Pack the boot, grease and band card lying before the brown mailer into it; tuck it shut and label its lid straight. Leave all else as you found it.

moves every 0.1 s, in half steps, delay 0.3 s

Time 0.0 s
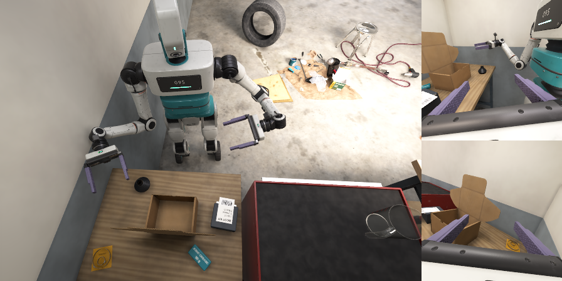C561 R387703306543511410411490456128e397740413 L515711371404520482479487597128e570724452

hold
B500500503
B500500511
B500500522
R503500500 B500500534
L502500501 B500500544
B500500552
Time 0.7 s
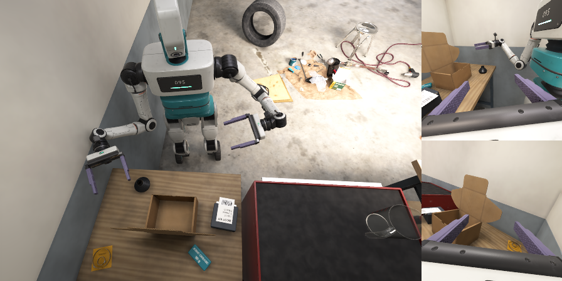C561 R390703305545511411412490454128e398740413 L517711372404520480477487596128e570724454

B500500560
R503500500 B500500567
L502500501 B500500572
B500500575
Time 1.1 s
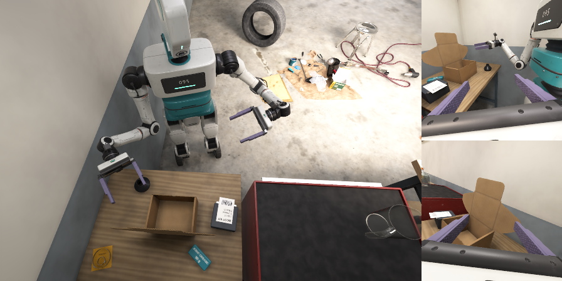C561 R412703297557511418419490442128e404740405 L528711381408521466463487592128e569724468

B500500576
B500500577
B500500575
B500500572
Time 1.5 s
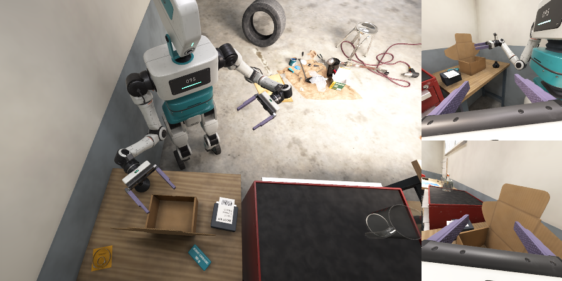C561 R449703290574511433434490425128e416740395 L542711399418520446444487582128e563724492

B500500567
B500500561
B500500554
R498500499 B500500545
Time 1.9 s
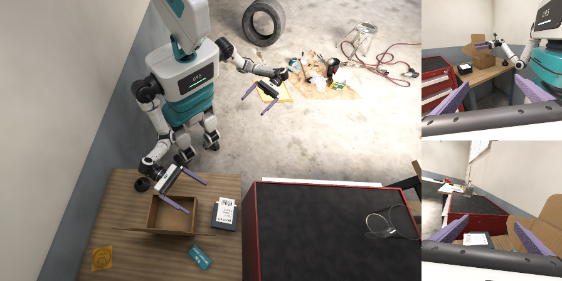C561 R486703293587511452453490413128e430740387 L553711420432520429426487567128e551724516

B500500535
L500500497 B500500524
R497500500 B500500513
R496500499 L500500497
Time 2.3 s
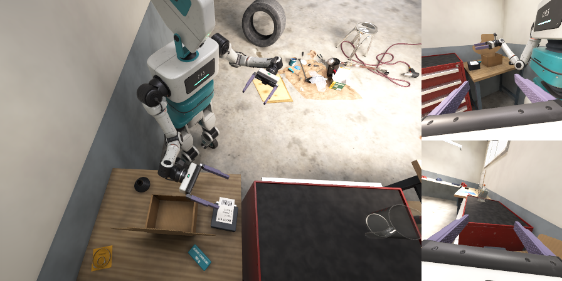C561 R511703299593511466467490406128e442740383 L557711435444520419417487554128e539724530

hold
hold
hold
hold
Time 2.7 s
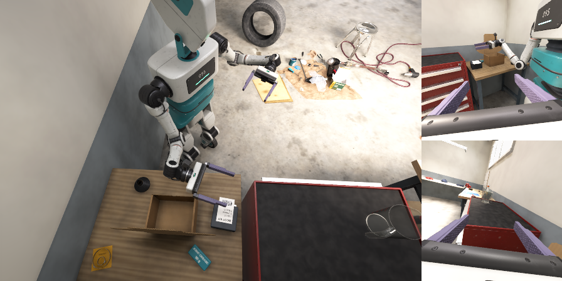C561 R516703301594511469470490405128e445740382 L557711438447520418415487551128e535724534

R477488498496504505500
R451476496490510510500
R429478486483518517500
R417486475479524522500
R415498468477526525500
